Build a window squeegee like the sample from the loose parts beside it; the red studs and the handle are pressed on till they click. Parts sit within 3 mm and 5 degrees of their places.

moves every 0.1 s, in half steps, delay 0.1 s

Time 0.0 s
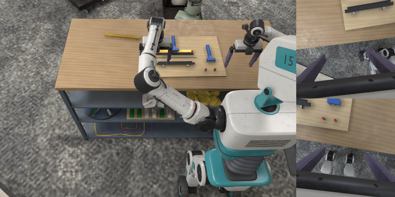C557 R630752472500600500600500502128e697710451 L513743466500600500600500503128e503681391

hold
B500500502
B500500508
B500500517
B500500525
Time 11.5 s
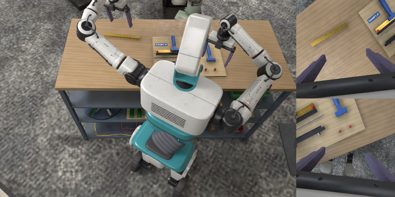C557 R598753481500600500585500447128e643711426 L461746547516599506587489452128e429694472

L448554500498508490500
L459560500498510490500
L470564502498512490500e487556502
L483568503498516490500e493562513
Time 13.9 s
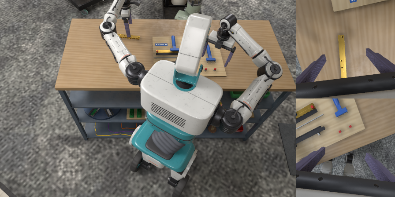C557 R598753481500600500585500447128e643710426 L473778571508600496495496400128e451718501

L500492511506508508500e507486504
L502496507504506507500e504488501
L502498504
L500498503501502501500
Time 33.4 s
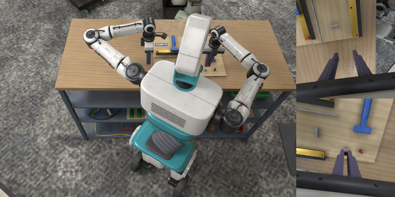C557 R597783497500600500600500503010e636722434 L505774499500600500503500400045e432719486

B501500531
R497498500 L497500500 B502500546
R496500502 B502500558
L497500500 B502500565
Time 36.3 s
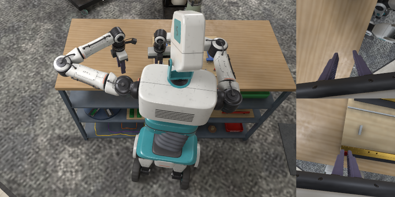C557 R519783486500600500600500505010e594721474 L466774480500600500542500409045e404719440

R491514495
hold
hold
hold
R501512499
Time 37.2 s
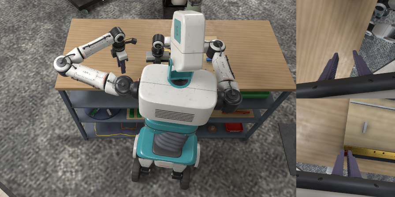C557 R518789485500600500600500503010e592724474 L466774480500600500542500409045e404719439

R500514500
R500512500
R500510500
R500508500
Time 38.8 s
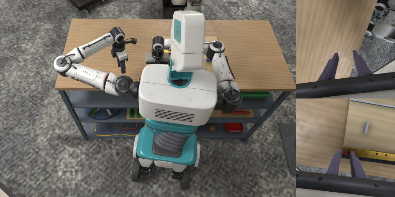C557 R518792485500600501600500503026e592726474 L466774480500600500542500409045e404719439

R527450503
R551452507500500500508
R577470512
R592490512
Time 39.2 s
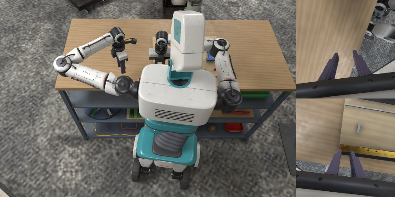C557 R523782486500600501600500503026e598721474 L466774480500600500542500409045e404719439

R600500514
R601502512
R601502512
R600502514
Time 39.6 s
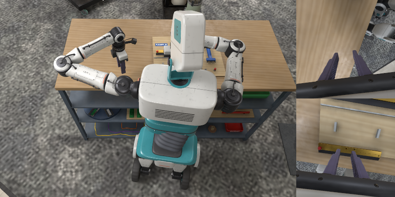C557 R545781489499600501600501503034e618721471 L466774480500600500542499409045e404719439

R601502515
R601500515
R600500514499500499500
R600502514
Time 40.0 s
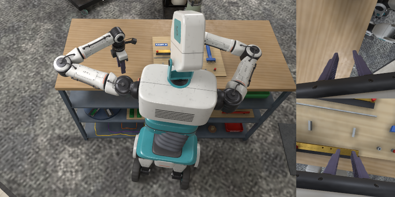C557 R567781492499600501600501503034e637722463 L466774480500600500542499409045e404719439

R600502514
R600500514
R600500514
R600502514
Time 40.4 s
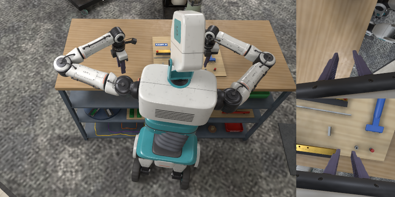C557 R590781495499600500600501503034e651724452 L466774480500600500542499409045e404719439

R590504513
R573508510
R546518507
R521526504
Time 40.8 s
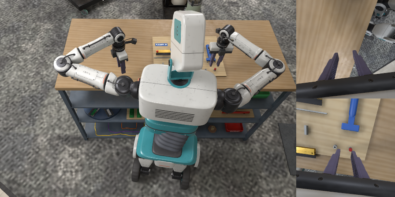C557 R609782497499600500600501503034e659725442 L466774480500600500542500409045e404719439

R507518501
hold
hold
R500514500
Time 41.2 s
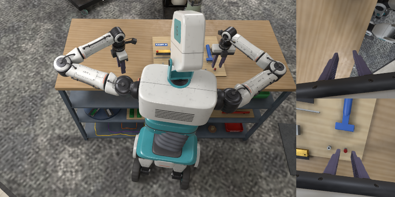C557 R612786498500600500600500503034e660726440 L466774480500600500542500409045e404719439

R500526500
R500528500
R500522500
R499514499
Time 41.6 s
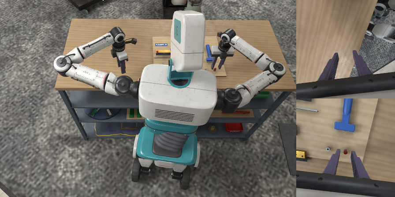C557 R612790498500600500600500503034e660728440 L466774480500600500542500409045e404719439

hold
hold
R500500500499500499466
hold
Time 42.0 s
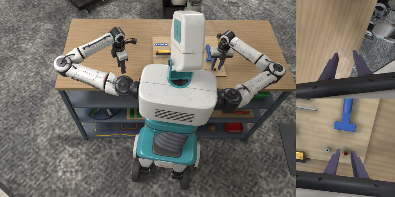C557 R612792498500600500600500503034e660729440 L466774480500600500542500409045e404719439

R500500500500500500500
hold
hold
hold
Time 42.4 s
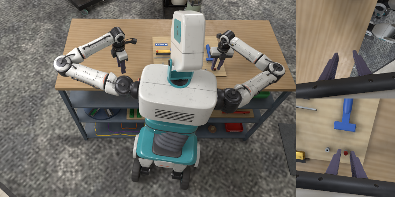C557 R612792498500600500600500503017e660728440 L466774480500600500542500409045e404719439

hold
hold
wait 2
R500480500
R496462499
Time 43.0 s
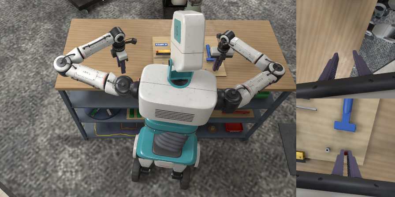C557 R612792498500600500600500503010e660728440 L466774480500600500542500409045e404719439

R474456492
R449464485e484480523
R426476480e478486532
R414492475e469492536
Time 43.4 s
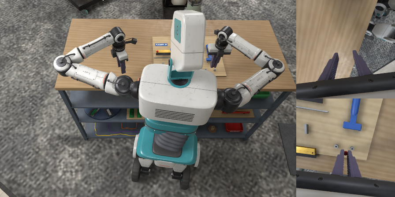C557 R604783496501600500600499503010e658725443 L466774480500600500542500409045e404719439

R410498473
R410496473
R420498474
R434504480
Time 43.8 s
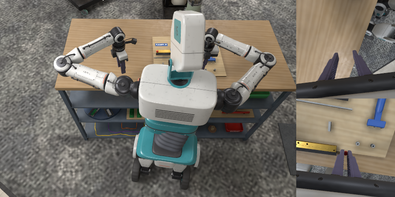C557 R584782490501600500600499503010e650723452 L466774480500600500542500409045e404719440

R457512487
R477520492
R490514496
hold
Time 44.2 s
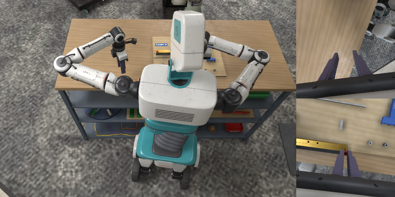C557 R576785487501600500600499503010e644725457 L466774480500600500542500409045e404719440

hold
hold
R500512500
R500524500
R501526501
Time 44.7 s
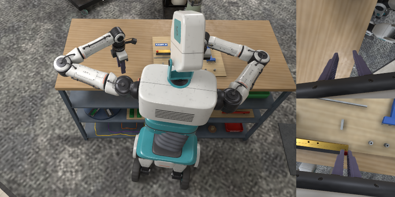C557 R576786487500600500600500503010e644725457 L466774480500600500542500409045e404719439

R501520501
R500516500
R500514500
R500512500
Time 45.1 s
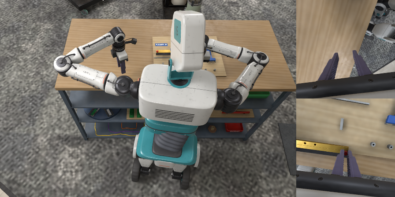C557 R576791487500600500600500503010e644728457 L466774480500600500542500409045e404719439

R500510500
R500508500
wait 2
R500504500
R500502500499500501516
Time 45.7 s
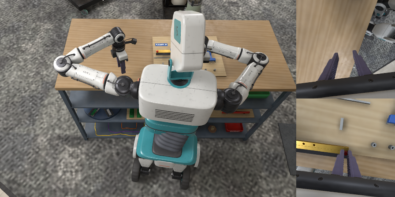C557 R576792487500600500600500503010e644729457 L466774480500600500542500409045e404719439

hold
hold
hold
R500500500
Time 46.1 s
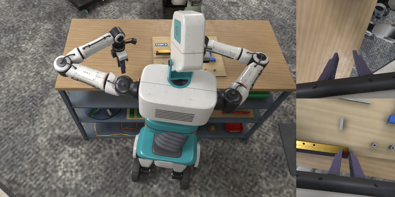C557 R576792487500600499600500503026e645729457 L466774480500600500542500409045e404719439

hold
R500496500
R500482500
R501464501
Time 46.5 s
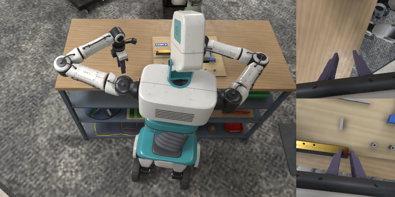C557 R576792487500600499600500503026e645729457 L466774480500600500542500409045e404719439

R513450512
R529450527500500500540
R548468545500500500540
R563490559500500500540
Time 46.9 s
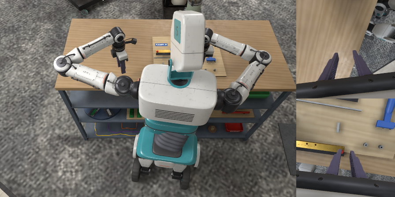C557 R581782491500600500600500503026e646724456 L466774480500600500542500409045e404719439

R566500564500500500540
R567502566501500499540
R567502566501500499540
R566502561501500499522
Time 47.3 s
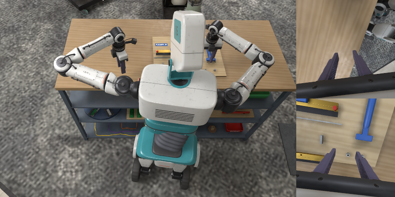C557 R596781506500600499600500503068e649724454 L466774480500600500542500409045e404719439

R557506553
R545510545
R526520527
R510526512
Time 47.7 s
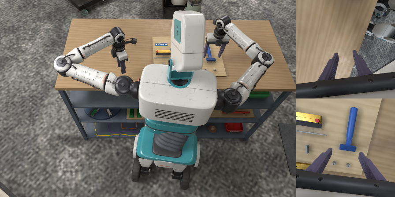C557 R607783516500600499600500503085e648724454 L466774480500600500542500409045e404719439

R504518504
hold
hold
hold
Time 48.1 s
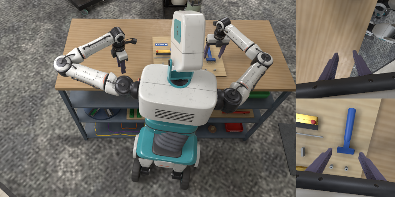C557 R608786517500600500600500503085e648726454 L466774480500600500542500409045e404719439

R500512500
R500524500
R500528500
R500524500
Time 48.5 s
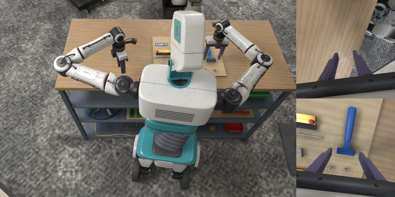C557 R608789517500600500600500503085e648727454 L466774480500600500542500409045e404719439

R500514500
hold
hold
R500500500501500501460
R500500500501500501460
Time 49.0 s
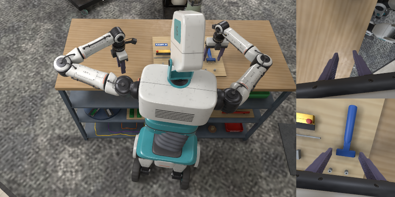C557 R608792517500600500600500503085e648728454 L466774480500600500542500409045e404719439

R500500500500500500460
R500500500500500500460
R500500500500500500490
R500500500500500500490
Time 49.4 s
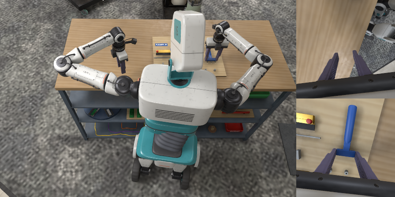C557 R608792517500600501600500503059e649728454 L466774480500600500542500409045e404719439

R500500500500500500490
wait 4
R499478499e499480504
R494458497e499472504
R471454487e493480507
R443464474
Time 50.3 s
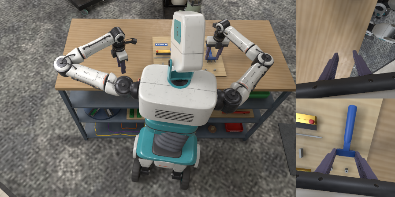C557 R608788517500600501600500503059e649725454 L466774480500600500542500409045e404720440

R421482464
R409492459
R407498456
R407498456
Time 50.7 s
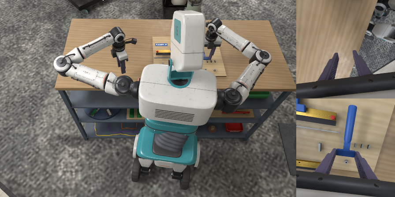C557 R591783510500600501600500503059e645724457 L466774480500600499542500409045e404719439

R407498456
R407498456
R408498458
R408498458
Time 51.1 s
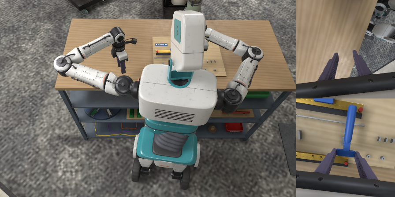C557 R571782500500600501600500503059e636723463 L466774480500600499542500409045e404719440

R414498460
R424500464
R444506472
R464508483
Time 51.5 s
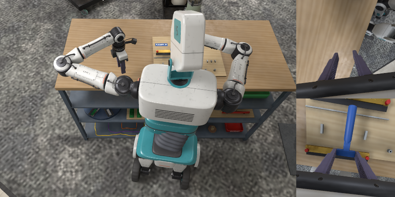C557 R552782491500600501600500503059e623723469 L466774480500600500542500409045e404719440

R483506492
hold
hold
hold
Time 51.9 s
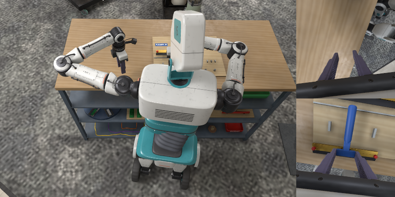C557 R547783489500600501600500503059e619724471 L466774480500600500542500409045e404719439

R500512500
R500526500
R501530501
R501526501
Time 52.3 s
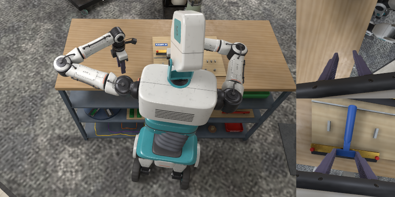C557 R547787489500600500600500503059e619725471 L466774480500600500542500409045e404719439

R500522500
R500518500
R500514500
R500510500
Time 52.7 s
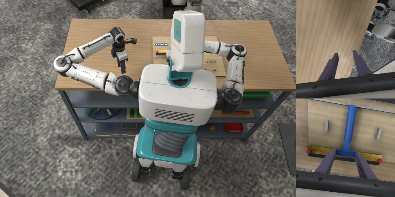C557 R547792489500600500600500503059e620728470 L466774480500600500542500409045e404719439

R500508500
hold
hold
R500484500
R501462501
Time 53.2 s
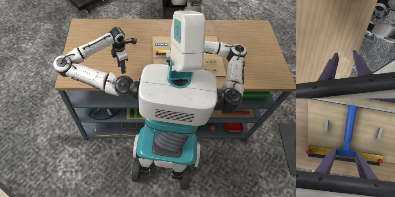C557 R547792489500600501600500503059e620728470 L466774480500600500542500409045e404719439

R510442507
R523442516
R551462534
R575484548
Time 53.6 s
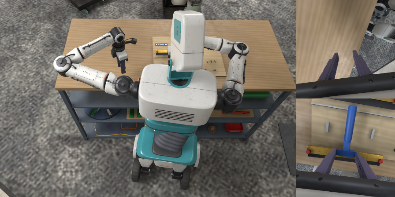C557 R549782491500600501600500503059e621723470 L466774480500600500542500409045e404719439

R588498555
R590502556
R587502556
R587502556
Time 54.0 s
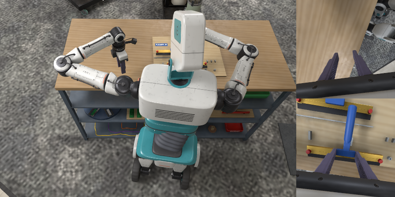C557 R568780502499600500600501503059e633723465 L466774480500600500542500409045e404719439

R588502558
R588502558
R590504556
R590504556
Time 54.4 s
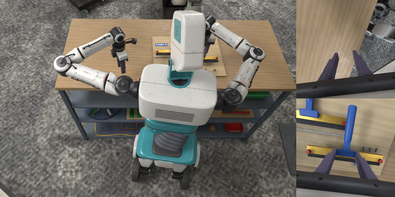C557 R587781515499600500600501503059e639723461 L466774480500600500542500409045e404719439

R588502558
R585502555
R575506548
R559510539
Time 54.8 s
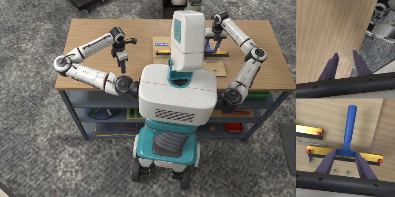C557 R607782527499600500600501503059e640723460 L466774480500600500542500409045e404719439

R535520524
R513526512
R503518506
hold
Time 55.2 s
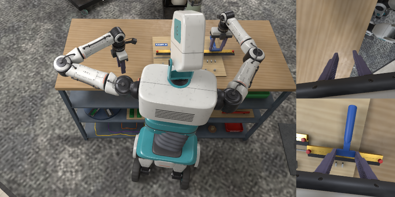C557 R616787533500600500600500503059e639725461 L466774480500600500542500409045e404719439

hold
R499498499
hold
R499500499500502500500
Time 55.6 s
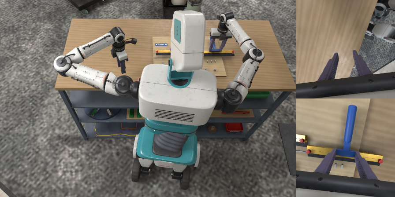C557 R616787533500600501600500503059e639725461 L466774480500600500542500409045e404719439

R497510497
R496520496
R498520496503500500500
R499516499
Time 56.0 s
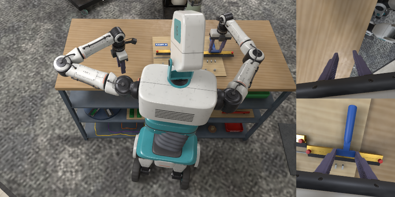C557 R616790533500600501600500502059e639726461 L466774480500600500542500409045e404719439

R500508500
R500504500500500500521
hold
hold
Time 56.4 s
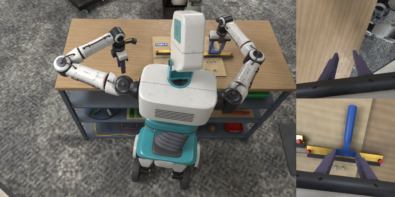C557 R615792533500600502600500502059e640727460 L466774480500600500542500409045e404719439

hold
hold
hold
hold
hold
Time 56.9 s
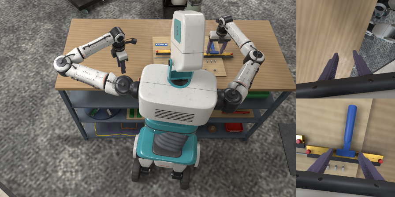C557 R615792532500600502600500502080e640728460 L466774480500600500542500409045e404719439

R500476500
R500452497
R498434479
R494426456
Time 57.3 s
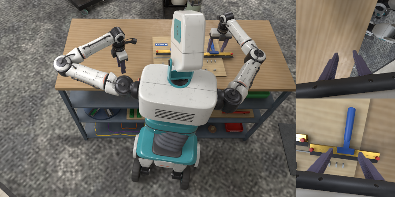C557 R615785532500600502600500502080e640725460 L466774480500600500542500409045e404719439

R492426441
R491436434
R491452442497500500500
R494468459
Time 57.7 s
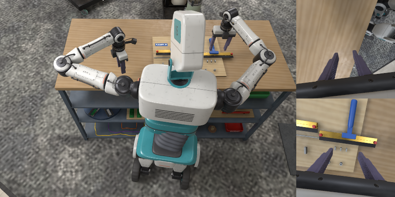C557 R614770519500600503600500502080e648719454 L466774480500600500542499409045e404719439

R497484480
hold
hold
hold
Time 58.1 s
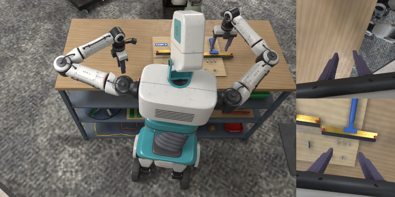C557 R613767515500600502600500502080e650718451 L466774480500600500542499409045e404719439

hold
hold
hold
hold
